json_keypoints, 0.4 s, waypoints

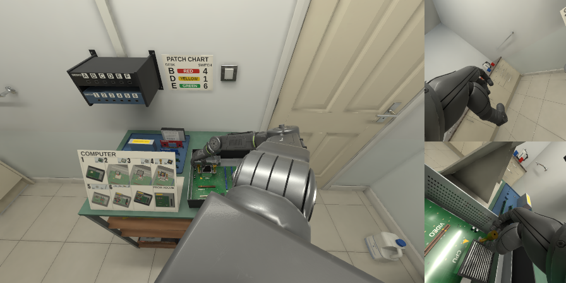R 396 -461 81, 1 2 -100, 92 39 2, 22, tips 13 22 104, 20 56 105, 5 56 105, -8 33 55, -18 32 49. L 530 300 378, 41 8 -91, -90 15 -40, 28, tips 13 -11 91, 13 -67 92, 5 -36 62, -8 -34 55, -18 -33 50. Base. Head -60 46. Camera 92 -71 773, 35 -61 -72, -87 -50 0
{"right": {"points": [394.9, -463.6, 201.3, 377.0, -469.4, 80.9, 415.2, -453.1, 81.6], "thumb": [12.7, 22.2, 104.4], "index": [20.2, 56.2, 105.1], "middle": [5.1, 56.4, 105.3], "ring": [-7.9, 33.2, 54.8], "little": [-18.0, 32.4, 49.2]}, "left": {"points": [479.8, 290.1, 486.9, 507.8, 303.5, 368.5, 551.2, 296.3, 387.7], "thumb": [13.3, -11.1, 91.0], "index": [12.9, -67.2, 91.8], "middle": [5.4, -36.2, 62.4], "ring": [-8.3, -34.1, 55.2], "little": [-18.0, -32.5, 50.3]}, "base": [0.0, 0.0, 0.000], "head": [-1.051, 0.799]}

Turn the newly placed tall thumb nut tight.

{"right": {"points": [396.1, -463.3, 201.2, 381.7, -467.2, 81.0, 412.5, -454.5, 81.5], "thumb": [12.7, 27.2, 104.5], "index": [20.2, 52.2, 105.1], "middle": [5.1, 51.4, 105.3], "ring": [-8.0, 33.2, 55.3], "little": [-18.0, 32.5, 49.3]}, "left": {"points": [480.6, 290.0, 486.7, 508.2, 303.4, 368.2, 552.1, 296.1, 387.5], "thumb": [12.5, -10.5, 91.1], "index": [12.7, -67.3, 91.8], "middle": [5.4, -36.2, 62.5], "little": [-17.8, -32.5, 50.4]}, "base": [-0.1, -0.1, 0.000], "head": [-1.049, 0.799]}
